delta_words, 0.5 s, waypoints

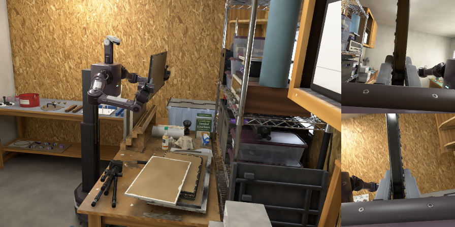R -130 291 1888, 15 -42 90, 99 9 -12, 19. L -48 291 2549, -8 -43 -90, -99 -9 13, 19. Base. Camera 861, 1 27 96, 100 -6 0

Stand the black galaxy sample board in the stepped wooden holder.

R left 1 up 4 near 1 tipaway 0 close 19 L left 1 up 4 tipaway 0 close 19 B490569506
